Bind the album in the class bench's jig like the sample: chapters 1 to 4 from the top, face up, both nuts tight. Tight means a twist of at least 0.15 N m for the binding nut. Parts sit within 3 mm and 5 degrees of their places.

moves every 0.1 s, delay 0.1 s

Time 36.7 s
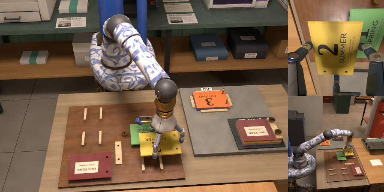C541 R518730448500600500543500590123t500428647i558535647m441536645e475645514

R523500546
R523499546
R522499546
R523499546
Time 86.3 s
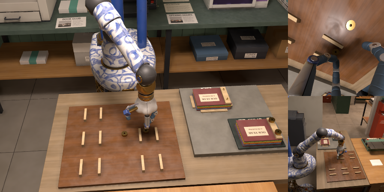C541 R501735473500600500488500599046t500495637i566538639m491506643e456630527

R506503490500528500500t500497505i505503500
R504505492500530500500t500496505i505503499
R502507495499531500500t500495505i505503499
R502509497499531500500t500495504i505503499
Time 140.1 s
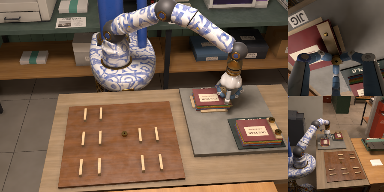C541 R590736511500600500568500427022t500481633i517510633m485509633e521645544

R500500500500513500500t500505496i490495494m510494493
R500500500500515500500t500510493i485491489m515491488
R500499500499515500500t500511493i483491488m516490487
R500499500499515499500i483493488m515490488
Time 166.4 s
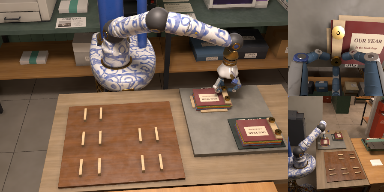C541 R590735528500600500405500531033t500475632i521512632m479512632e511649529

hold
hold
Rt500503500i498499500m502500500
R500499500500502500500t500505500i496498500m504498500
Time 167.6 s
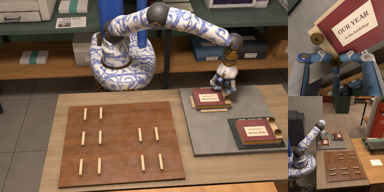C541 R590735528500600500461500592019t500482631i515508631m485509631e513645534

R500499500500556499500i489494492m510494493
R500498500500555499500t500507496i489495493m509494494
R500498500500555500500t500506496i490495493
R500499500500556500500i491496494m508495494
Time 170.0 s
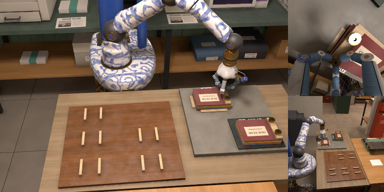C541 R590736528500600500400500496019t500482631i515508631m484508631e526639566

R500499500500533500500
R500499500
hold
hold
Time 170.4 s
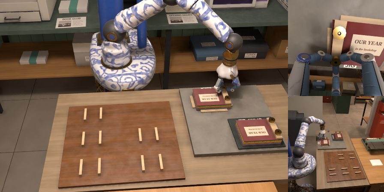C541 R590736528500600500406500535019t500482631i515508631m484508631e528639569

hold
R500499500500498500500t500503498i495497496m506496496
R500499500500495500500t500501499i498499499m502499499
R500498500500484500500t500499500i501500500m500501500
R500498500500471500500t500499500i501500500m499501500
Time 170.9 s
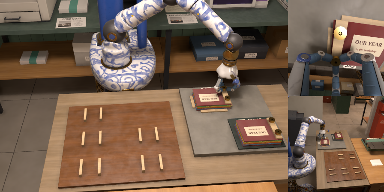C541 R590736528500600500405500531020t500482631i516509632m484508631e528639569

R500499500500457501500t500498500i501500500m499501500
R500500500500448501500t500497500i502501500m498501500
R500500500500443500500t500496500i503501499m497502499
R499499500500443500500
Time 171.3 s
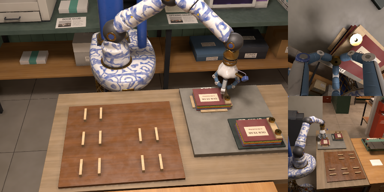C541 R590735528500600500404500471025t500479632i517510632m482510632e526639565

R499499500500443500500i502501500m498501500
R500500500500443500500i502501501m499501501
R500500500500443501500t500499501m499501501
R500500500500442501500i501501501m499501501
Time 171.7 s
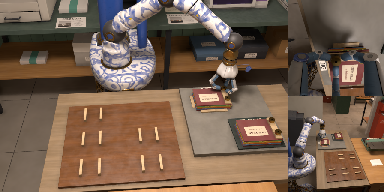C541 R590735528500600500460500408031t500476631i520511632m480511631e523637560

R500500500500442500500
R499500500500443500500
R500500500500443501500
R500500500500442501500
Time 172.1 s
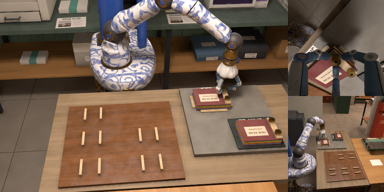C541 R590735528500600500545499411033t500475633i521512633m479512632e521637554

R500500500500442501500
R499500500500443501500
R500500500500442501500
R500500500501442501500
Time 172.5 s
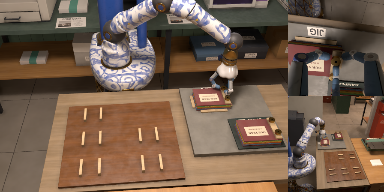C541 R590735528500600499597500478033t500475633i521512633m479512632e518638549

R500500500501442500500
R500500500500443500500
R499500500500443501500
R500500500500443501500
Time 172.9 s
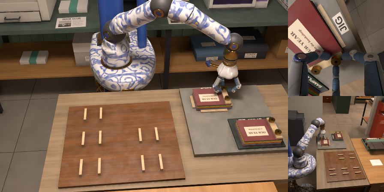C541 R590735528500600500585500552033t500475633i521512633m479512632e516640543

R500500500500443500500e494508484
R500500500500442500500
R499500500500442500500
R500500500500443501500
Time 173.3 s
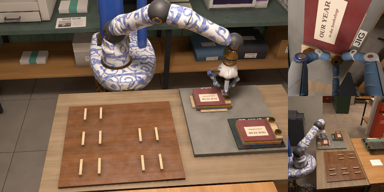C541 R590735528500600500504500600033t500475633i521512633m479512632e514644536

R500500501500442501500
R500500500500442500500
R500500500500443500500
R500500500500446500500
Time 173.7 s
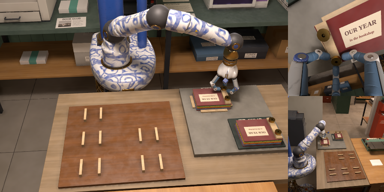C541 R590735528500600500426500567033t500475632i521512633m479512632e512647531

R500500500500466500500
hold
R500499501500499500500
hold
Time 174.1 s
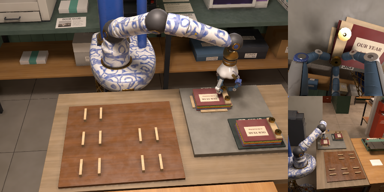C541 R590735528500600500402500521033t500475632i521512633m479512632e511650529

R500500500
hold
Rt500506500i496498500m504498500
hold
R499500500500502500500i496498500m504498500
R499500500500503500500t500503500i496497500m504498500
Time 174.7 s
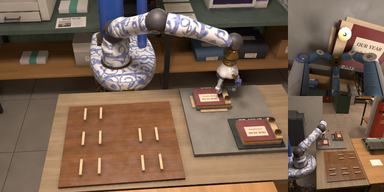C541 R590735528500600500402500522028t500479633i519511633m480511632e511650529

R500500500500506500500t500501500i496497500m504498500
R500500500500510500500t500498500i499500500m502499500
R500500500500518500500t500503497i494497495m505496496
R500500500500527500500t500509494i487494490m511493491
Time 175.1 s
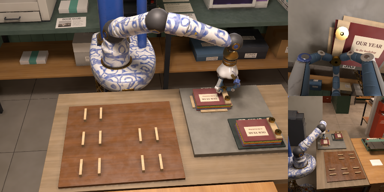C541 R590735528500600500405500531022t500481633i517509633m484510633e511649529

R500499500500533500500t500510494i486492490m514492490
R500499499500536500500t500510494i485492489m514491489
R500499500500536499500i485492489m515491489
R500498500500536499500
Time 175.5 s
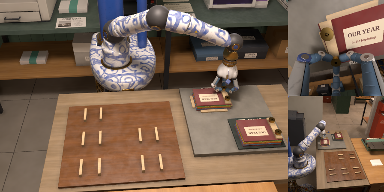C541 R590736528500600500424500565019t500483631i515508631m485509631e512647532

R500498500500536500500
R500498500500536500500t500510494
R500499500500536500500
R500499500500535500500
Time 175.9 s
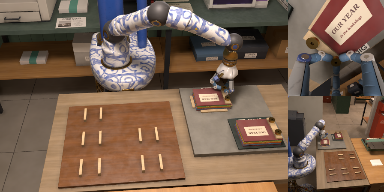C541 R590736528500600500476500597018t500483631i515508631m486509631e513644535

R500498500500535500500
R500498500500536500500
R500499500500536500500
R500499500500536500500
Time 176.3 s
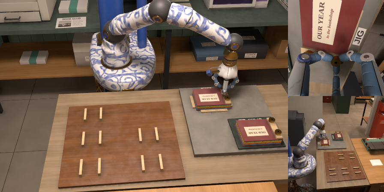C541 R590736528500600500523500597018t500483631i515508631m486509631e515642539

R500499500500536499500
R500499500500536499500
R500498500500535500500
R500498500500536500500
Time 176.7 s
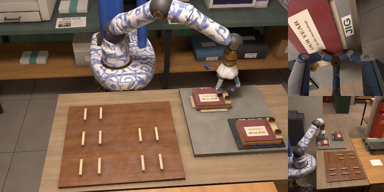C541 R590736528500600500571500571018t500483631i515508631m486509631e516641542

R500498500500536500500
R500499500500536500500
R500499500500535499500e501498505
R500499500500535499500t500510493i484493490m514491490
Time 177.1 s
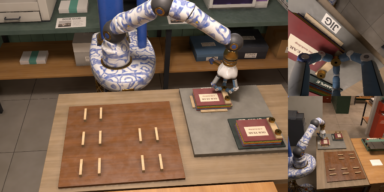C541 R590736528500600500599500517018t500483631i515508631m486509631e518640546

R500498500500536500500
R500498500500536500500
R500499500500535500500
R500499500500536500500
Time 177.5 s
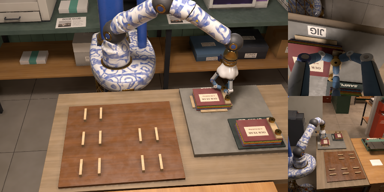C541 R590736528500600500593500464018t500482631i515508632m485509632e519639549

R500498500500536500500
R500498500499536499500
R500499500499536499500
R500499500500536500500
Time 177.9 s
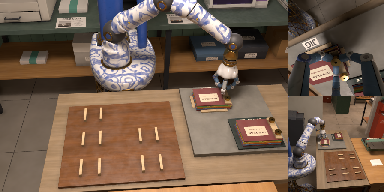C541 R590736528500600500566500425018t500482631i515508632m485509632e520638553

R500499500500535500500
R500499500500535499500
R500498501500536499500
R500498500500536500500
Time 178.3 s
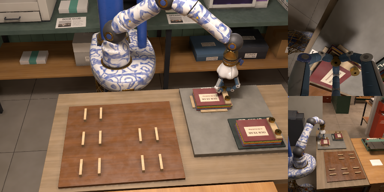C541 R590736528500600500518500402018t500483631i514508632m485509632e522638556

R500499500500535500500
R500499501500535500500
R500499501500536500500
R500499500500536500500
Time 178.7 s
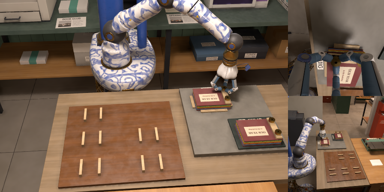C541 R590736528500600500458500409018t500483631i514508632m485509632e523638560

R500498500500535499500
R500498500500535499500m515491488
R500498500500536500500
R500499500500536500500
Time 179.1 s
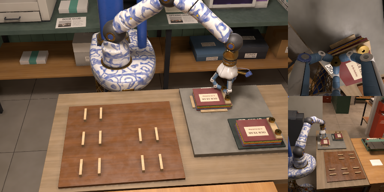C541 R590736528500600500417500444018t500483631i515508632m485509632e525638563

R500499501500528500500
R500499500500513500500
Rt500508495i487494491m513493491
R500498500499500500500t500509494i485493489m514492489
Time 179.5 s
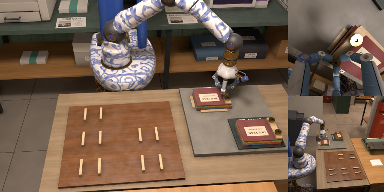C541 R590736528500600500402500481018t500483631i515508632m486509632e526639565

Rt500510494i485492489m515492489
hold
R500498500500498500500t500505497i492496495m508495495
R500498500500497500500t500499500i499500500m500499500
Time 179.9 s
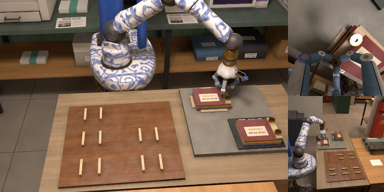C541 R590736528500600500402500481018t500483631i515508632m486509632e526639566

R500499500500490500500i501500500m499500500
R500499500500478500500t500498500i501500500m499501500
R499499500500464500500t500498499i501500499m500501499
R499499499500452501500t500497499i502501499m499501499
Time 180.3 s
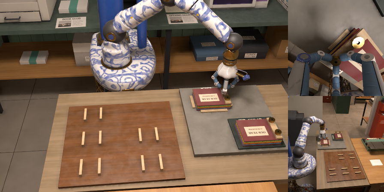C541 R590735528500600500407500464023t500481632i516510633m483510633e525638565

R500499499500445501500t500495500i505503499m496503499
R500500500500444501500t500496501i505503500m496502500
R499500500500443500500
R499500500500443500500
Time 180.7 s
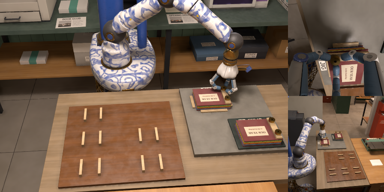C541 R590735528500600500450500414030t500477631i519511632m481512632e523638560

R500500500500444501500t500500501
R500500500500444501500
R500500500500443501500
R500500500500443501500
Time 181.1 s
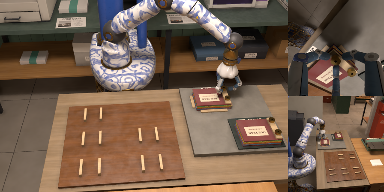C541 R590735528500600499543499410034t500475633i522513632m479513632e521638554

R500500500501444500500
R500500500501444501500
R499500500500443501500
R500500500500443500500
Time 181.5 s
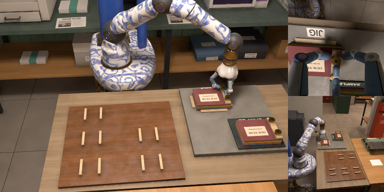C541 R590735528500600500596500473034t500475633i522513632m479513632e518639548

R500499500500444500500
R500500500500444501500
R500500500500444501500
R500500500500443501500
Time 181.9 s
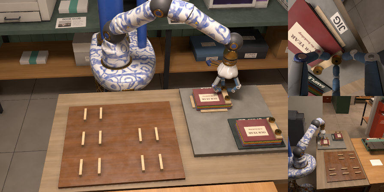C541 R590735528500600500583500556034t500475633i522513632m479513632e516640543

R499500500500443500500
R499500501500443500500
R500500500500443501500
R500500500500444501500
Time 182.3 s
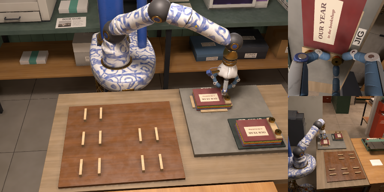C541 R590735528500600500511500599034t500475633i522513632m479513632e514643537

R500500500500444500500
R500500500500444500500
R500500500500443501500
R500500500500443501500
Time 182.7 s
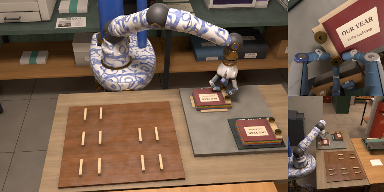C541 R590735528500600500440500580033t500475633i522513632m479513632e512646532

R500500500500456500500
R499500500500480500500e497505493
R500500500500495500500
R500500500
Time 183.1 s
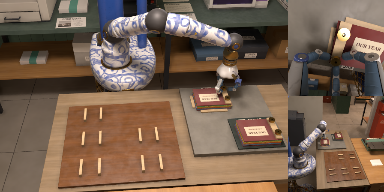C541 R590735528500600500402500521033t500475633i522513632m479513632e511650529

hold
Rt500505500i496498501m503498501
Ri496498501
R500500501500502500500t500505500i496497500m504497500
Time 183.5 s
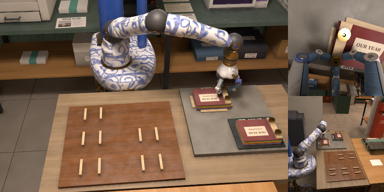C541 R590735528500600500402500521032t500477633i521512633m480512632e511650528

R500501501500503500500t500503500i495497500m504497500
R500501500500506500500t500503500i495497500m505497500
R499500500500510500500t500498500i495497500m500500499
R500500500500518500500t500501498i496498497m504498497
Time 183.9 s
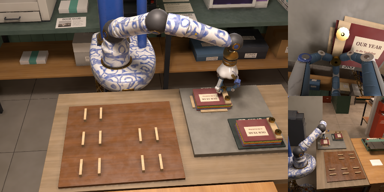C541 R590735528500600500404500528021t500482633i516509634m484510633e511650529

R500500500500527499500t500507495i490495493m510494493
R500500500500533499500t500510494i489495491m513492491
R500499500500536500500i488495491m512491491
R501499500500536500500t500509495i487494491m513491491
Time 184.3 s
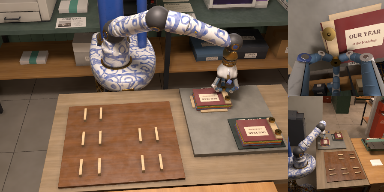C541 R590736528500600500424500565019t500482632i515507632m485510632e512648531

R500498500500536500500t500510494i485493489m515490489
R500498500500535500500i484493489m515489489
R501499500500536499500
R500499500500536499500
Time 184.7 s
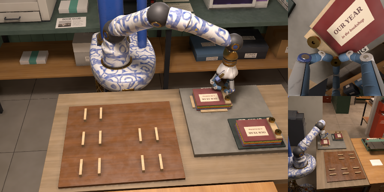C541 R590736528500600500469500595018t500483632i515507632m485509632e513645534

R500499500500536500500
R501499499500535500500
R500498499500536500500
R500498500500536500500
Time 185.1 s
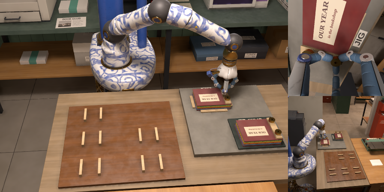C541 R590736528500600500523500597018t500483632i515507632m485509632e514643537

R500499500500536500500
R500499500500535500500
R500499500500535500500
R500499500500535499500
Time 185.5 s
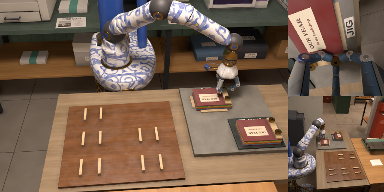C541 R590736528500600500570500571018t500483632i514507632m485509632e516641541

R500498500500536499500
R500498500500536500500
R500499499500536500500
R500499500500535500500
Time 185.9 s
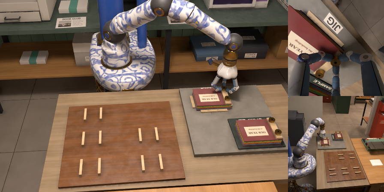C541 R590736528500600500597500524018t500483632i514507632m484509632e517640545

R500499500500536500500
R499499500500536500500t500511493m515489488
R499498500500535499500
R499498500500536499500
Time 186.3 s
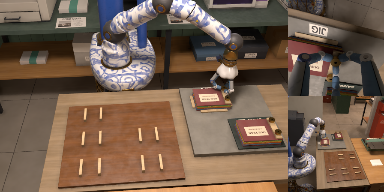C541 R590736528500600500596500471018t500483632i514508632m484508632e519639548

R499499500500536500500
R500499500500536500500
R500499500500536500500
R499498500500535499500
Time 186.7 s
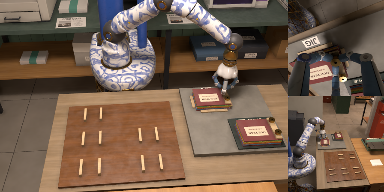C541 R590736528500600500566500425018t500483632i514508632m484508632e520638552

R499499500500535499500
R500499500500536500500
R500499500500536500500
R500499500500536500500
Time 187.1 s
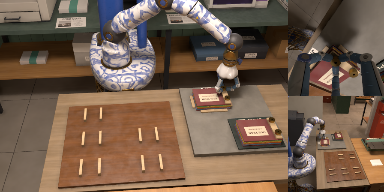C541 R590736528500600500518500402018t500483632i514508632m484508632e521638555

R499498501500536500500
R499498500500535499500
R500499500499535499500
R500499500499535500500
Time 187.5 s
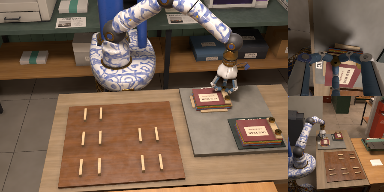C541 R590736528500600500465500406018t500483632i514508632m484508632e523638559

R500499501500536500500
R500498501500536500500
R500498500500536500500
R500499500500536500500
